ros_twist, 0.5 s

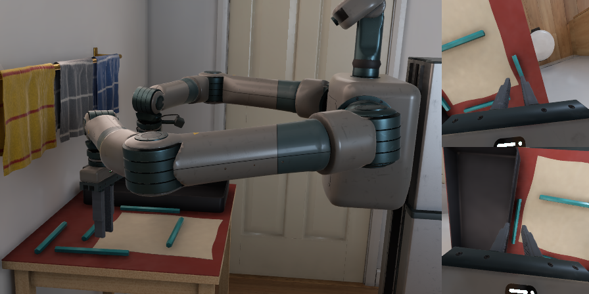R 611 -148 95, 0 -20 -98, -4 98 -20, 34. L 664 123 56, -1 0 -100, 17 99 0, 28. Base. Camera 272 1220 539, 10 -97 -23, -99 -11 3

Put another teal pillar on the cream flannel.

right_twist: {linear: {x: 0.013, y: 0.008, z: -0.029}, angular: {x: -0.08, y: 0.01, z: 0.01}}
right_gripper: {position: 0.023}
left_twist: {linear: {x: 0.033, y: 0.030, z: -0.067}, angular: {x: 0.00, y: 0.01, z: 0.31}}
left_gripper: {position: 0.028}
cmd_vel: {linear: {x: 0.000, y: 0.000}, angular: {z: 0.000}}
